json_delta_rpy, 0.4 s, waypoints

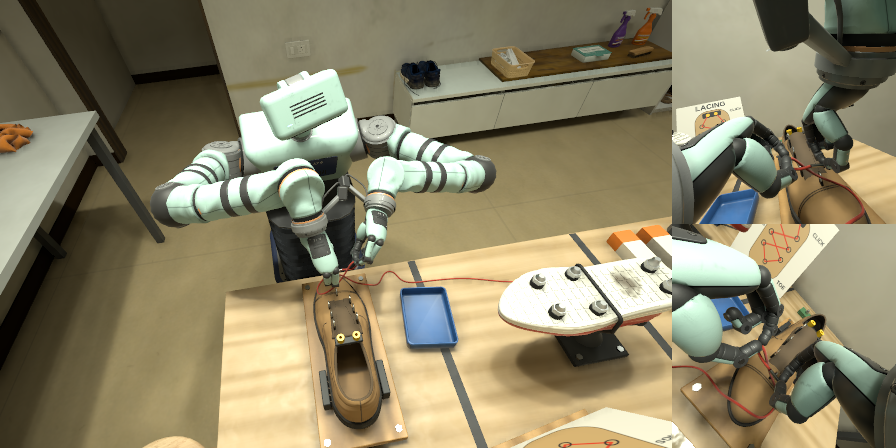R 640 -11 119, -12 6 -99, 99 6 -11, 0, tips 15 32 90, 16 44 91, 6 37 56. L 641 39 145, 39 -60 -70, -90 -9 -42, 0, tips 15 -34 90, 16 -45 91, 5 -37 54. Base. Camera 1032 -52 705, -67 10 -74, 21 98 -6

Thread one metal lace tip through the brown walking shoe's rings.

{"right": {"position": {"x": 12.6, "y": 19.9, "z": -4.0}, "rotation": {"roll": -12.3, "pitch": 2.8, "yaw": 2.7}, "thumb": {"thumb_x": 0.4, "thumb_y": 2.3, "thumb_z": -1.2}, "index": {"index_x": 0.3, "index_y": -2.5, "index_z": -1.3}, "middle": {"middle_x": -0.1, "middle_y": 0.0, "middle_z": 0.7}}, "left": {"position": {"x": 11.8, "y": 24.9, "z": -14.4}, "rotation": {"roll": 0.0, "pitch": -1.9, "yaw": -1.7}, "thumb": {"thumb_x": 0.2, "thumb_y": -2.7, "thumb_z": -1.4}, "index": {"index_x": 0.0, "index_y": 2.0, "index_z": -1.1}, "middle": {"middle_x": 0.0, "middle_y": -0.1, "middle_z": 0.0}}, "base": {"forward": 0.1, "left": 0.1, "turn_left": 0.0}}
